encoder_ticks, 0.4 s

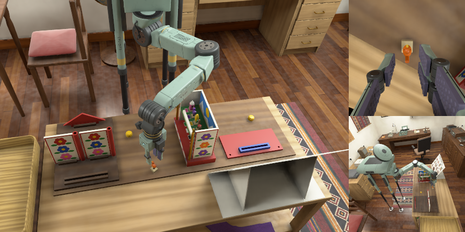R joints -40 101 93 88 80 87 97, 788 -38 837, 0 1 -100, -58 81 0, 32. Torso joints 612. Base. Camera 1439 -100 1782, -66 14 -74, 15 99 5
1588,3193,3109,3054,2953,3041,3153,32,612,0,0,2048

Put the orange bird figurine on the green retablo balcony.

1588,3168,3132,3062,2978,3014,3149,32,612,0,0,2048
